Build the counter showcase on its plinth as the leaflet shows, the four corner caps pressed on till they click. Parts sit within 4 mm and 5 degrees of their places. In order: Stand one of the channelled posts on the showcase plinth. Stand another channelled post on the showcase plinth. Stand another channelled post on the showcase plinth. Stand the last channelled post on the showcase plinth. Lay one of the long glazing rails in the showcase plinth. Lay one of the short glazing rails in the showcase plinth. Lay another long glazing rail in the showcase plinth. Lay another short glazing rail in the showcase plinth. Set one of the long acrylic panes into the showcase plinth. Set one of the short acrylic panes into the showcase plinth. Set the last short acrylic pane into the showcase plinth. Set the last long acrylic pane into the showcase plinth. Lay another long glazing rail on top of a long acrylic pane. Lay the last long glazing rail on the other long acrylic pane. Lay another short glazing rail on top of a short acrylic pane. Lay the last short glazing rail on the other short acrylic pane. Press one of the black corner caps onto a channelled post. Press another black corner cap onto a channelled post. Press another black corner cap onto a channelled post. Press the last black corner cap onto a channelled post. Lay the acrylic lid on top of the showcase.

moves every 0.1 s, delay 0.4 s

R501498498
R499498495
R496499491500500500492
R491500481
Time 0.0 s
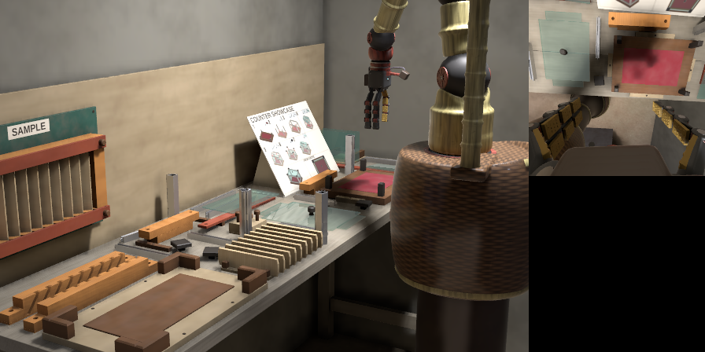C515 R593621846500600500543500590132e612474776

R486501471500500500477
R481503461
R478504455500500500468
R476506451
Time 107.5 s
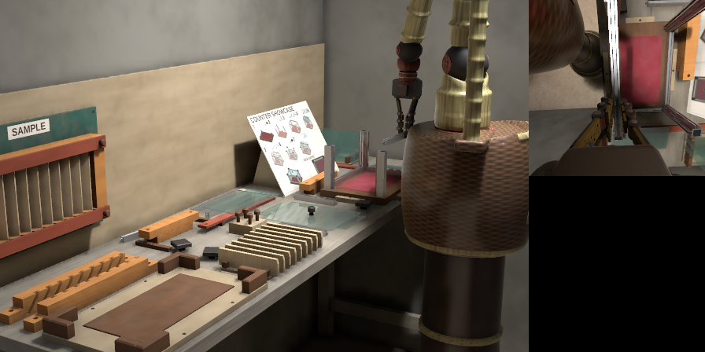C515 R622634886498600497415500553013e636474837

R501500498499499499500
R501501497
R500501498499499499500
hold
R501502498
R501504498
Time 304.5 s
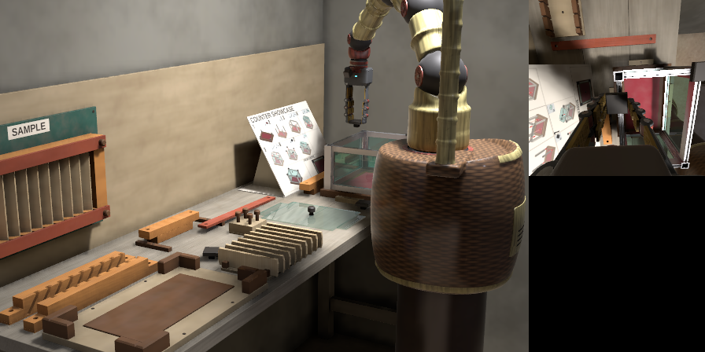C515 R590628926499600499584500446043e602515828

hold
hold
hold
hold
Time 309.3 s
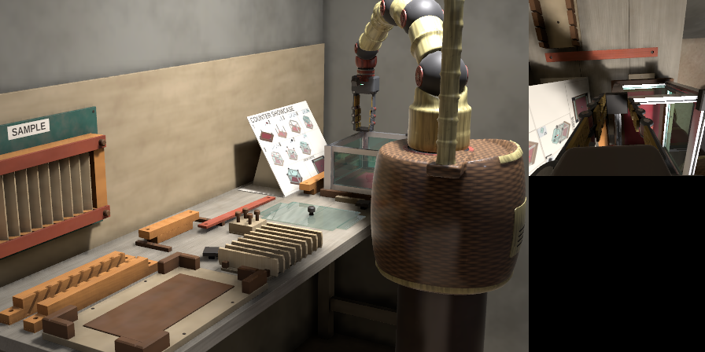C515 R594636930500600499585500447043e604526834

hold
hold
hold
R500498498
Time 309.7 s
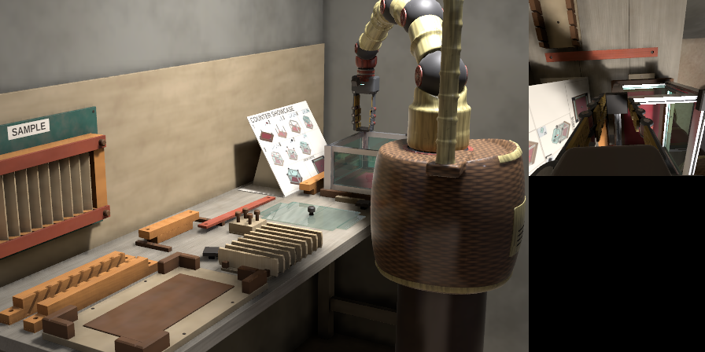C515 R594636930500600499585500447043e604525833

R500499498500500500515
hold
hold
hold
hold
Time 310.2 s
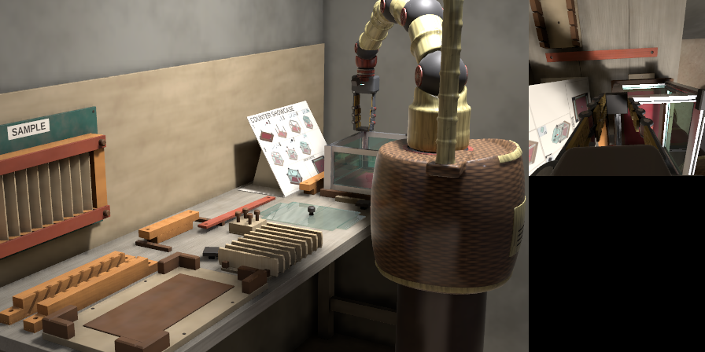C515 R594636930500600499585500447043e604525833

hold
hold
hold
R501493498
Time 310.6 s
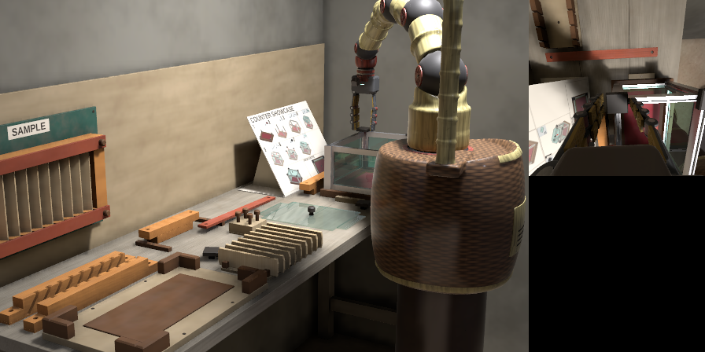C515 R594636930500600499585500447058e604525833

R501486498
R500479497
R499477493
R498479485
R496482478500499500500
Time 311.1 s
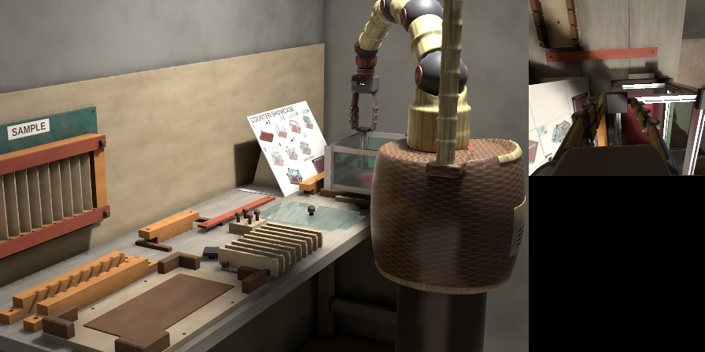C515 R594633930500600500585500447058e604523832

R493487467
R490490458500499500503
R488492450
R488493447499499500500
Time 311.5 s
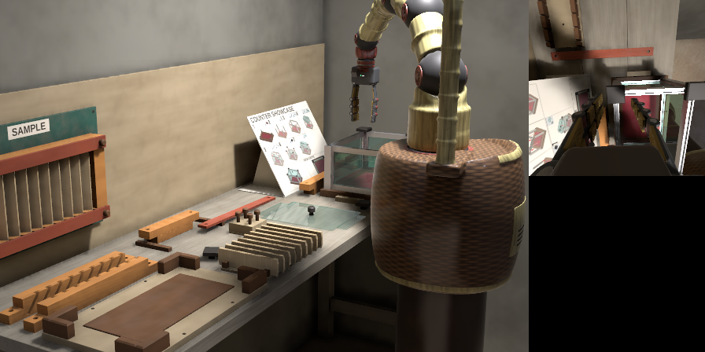C515 R592625924500600500585500448058e604515828

R488496445499498500500
R488497446499498500504
R488499446
R488500446499499500500
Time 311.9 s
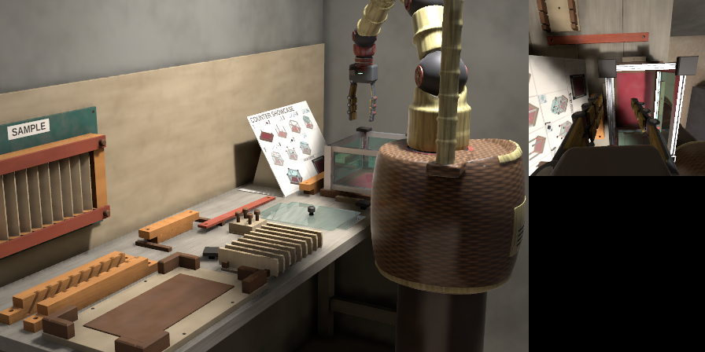C515 R588623907500600500586500449058e602501815

R488503445499498500500
R488504445
R490507445499499501503
R491509446500499501500
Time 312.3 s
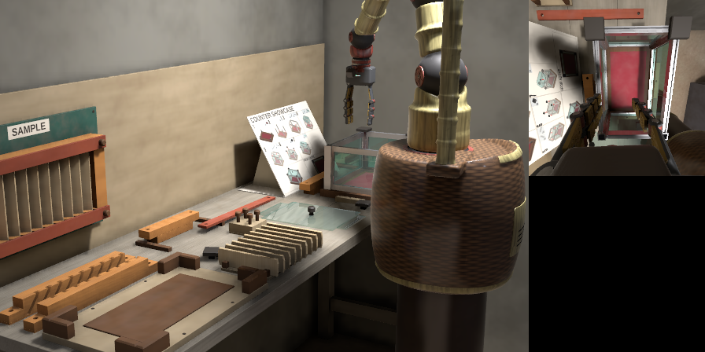C515 R582623885500600500587500451062e600490802

R492513447499498500500
R493516448499498500500
R496521451
R500526454500499500500
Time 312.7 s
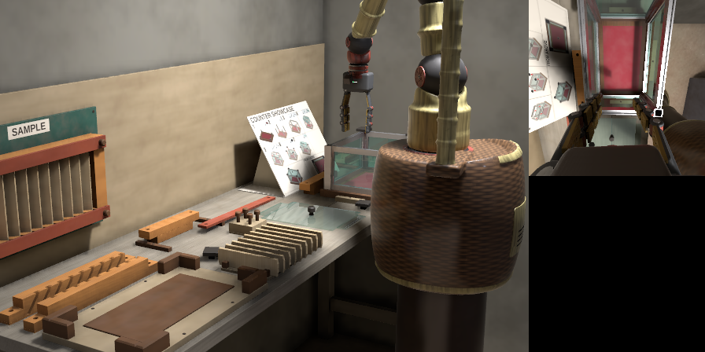C515 R577627860500600501588501453065e599484789

R505533459500498500500
R509538465
R511543474499499501500
R511545481
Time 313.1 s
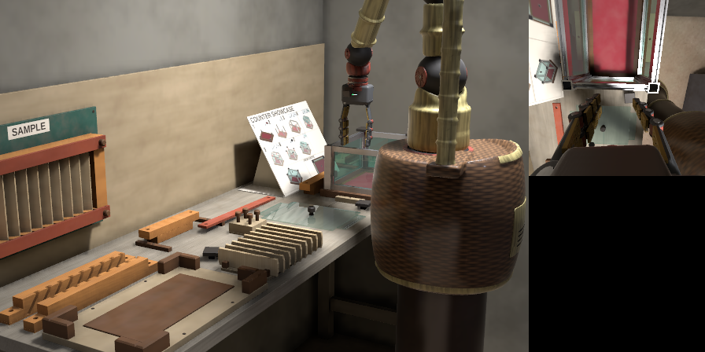C515 R576635843500600500589500454065e597483782

R508543489500499500500
R505537493
R503526496501499500500
R502515497
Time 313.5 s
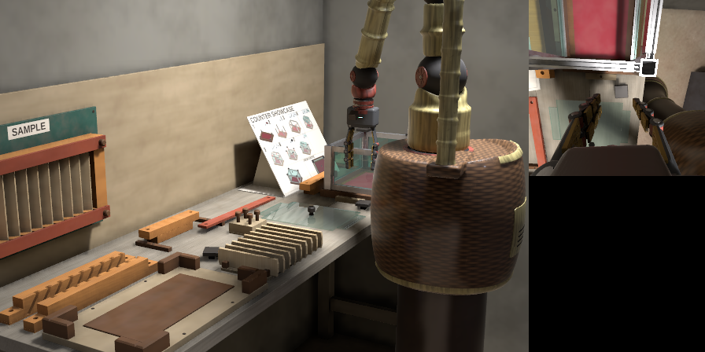C515 R580655831500600499590500456065e595490787

R501506498
hold
hold
hold
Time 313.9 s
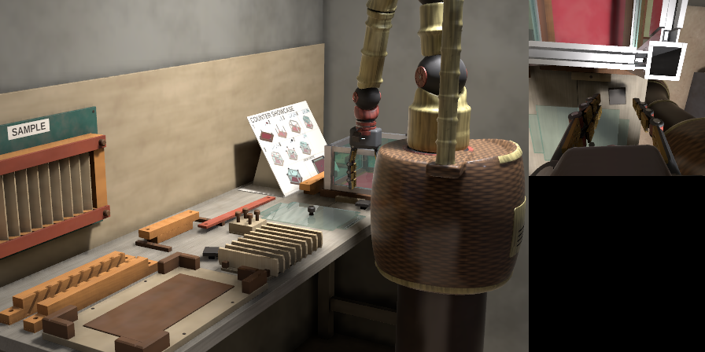C515 R581666830500600500590500457065e593498794

hold
hold
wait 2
R500508498500499500500
R500519498
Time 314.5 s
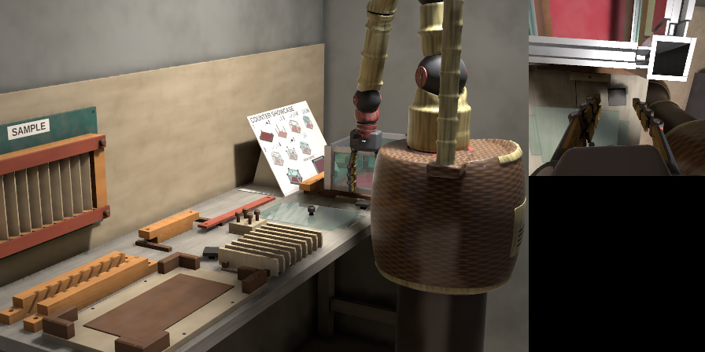C515 R581666830500600500590500457065e593499795

R500525498
R501522499
R501512498
R501503498
hold
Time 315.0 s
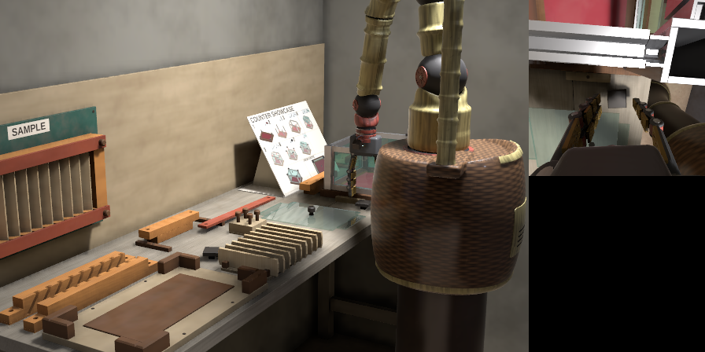C515 R580673830500600500591500458065e592504798

R501498498500500500460
R500498499500500500460
R500499500500500500460
hold
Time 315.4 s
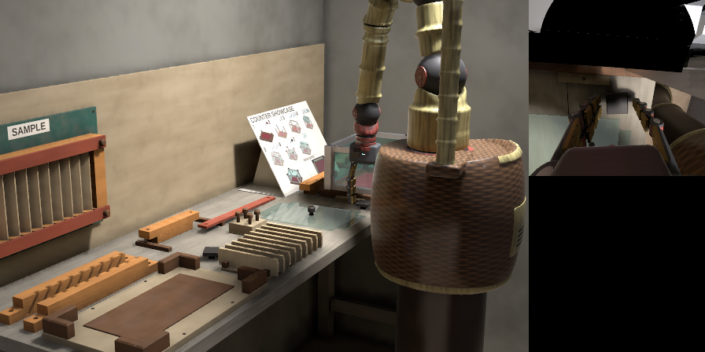C515 R581676830500600500591500458065e591507800

R501498499501500500460
R501498499501500500460
R500498498500500500460
R500499498500500500490
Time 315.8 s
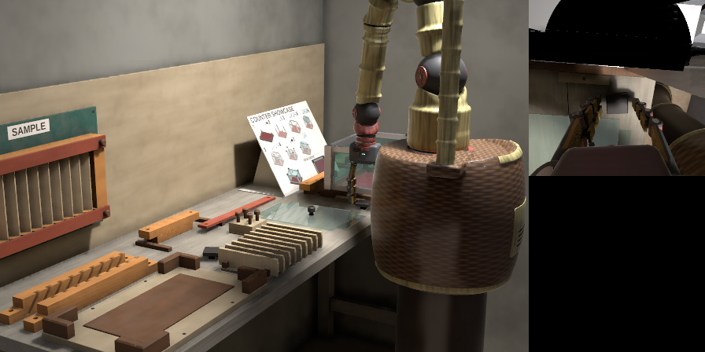C515 R580677830500600500591500458052e591507801

R500499499500500500490
R501499499500500500490
hold
hold
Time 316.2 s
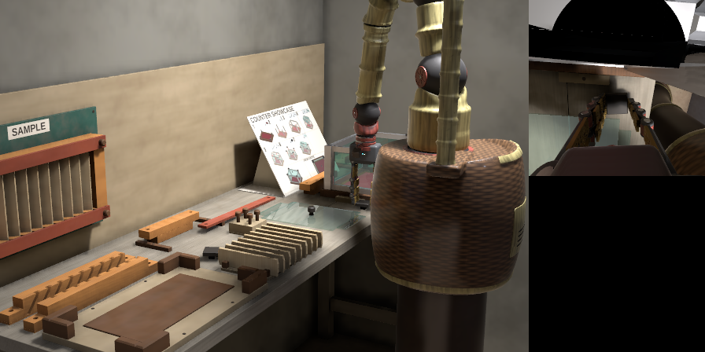C515 R580676830500600500591500458043e591507800

hold
hold
R501493499
R501486499
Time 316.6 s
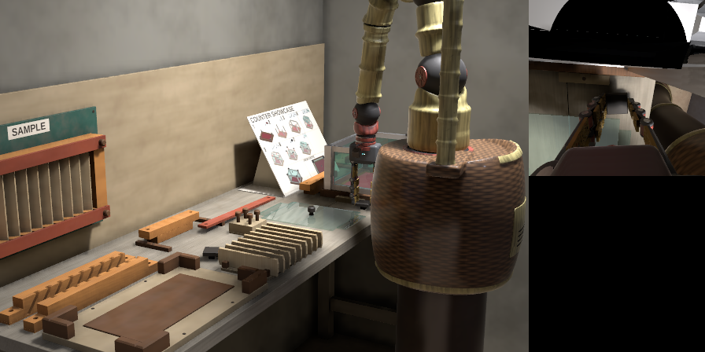C515 R580676830500600500591500458043e591507800

R500475499
R501467497
R503459497500501500500
R505454497500502500500
R507449497500503500500
R510445498499504500500
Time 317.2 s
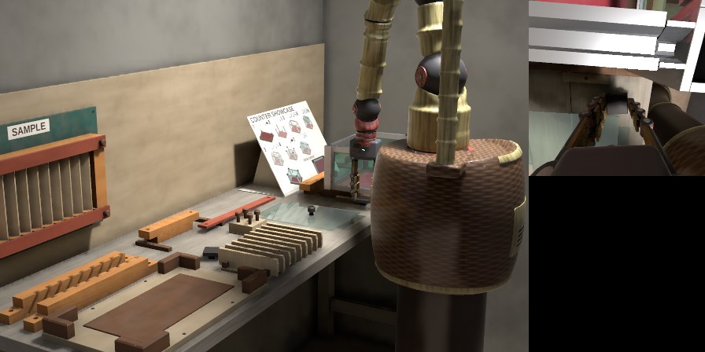C515 R580670830500600500591500458043e593500795

R512445501499504500500
R514448507499504499500
R517457514499504499500
R519468521
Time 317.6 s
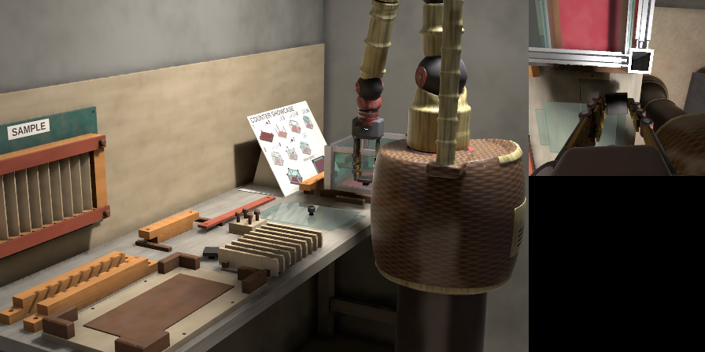C515 R583651829500600501589501455043e599485782

R520483525499503500500
R519495526
R516502520
R511503512501501499500
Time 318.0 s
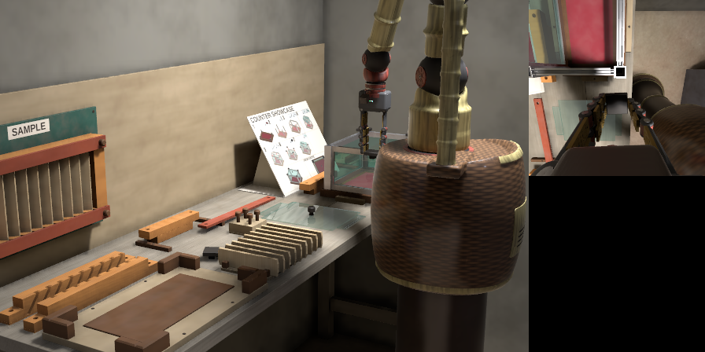C515 R590630834500600500587501450043e605477773

R505501504
hold
hold
hold
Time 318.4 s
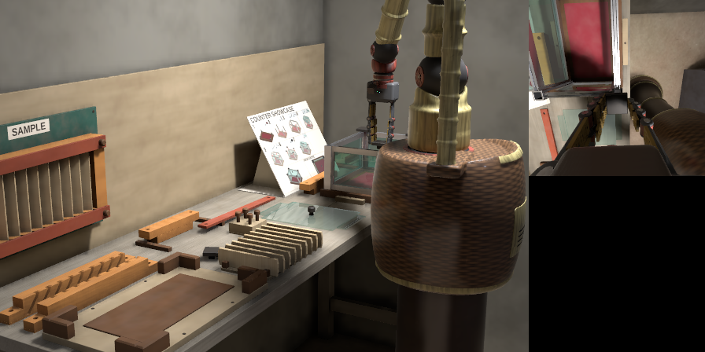C515 R596630843499600499586500448043e607478779

hold
hold
hold
hold
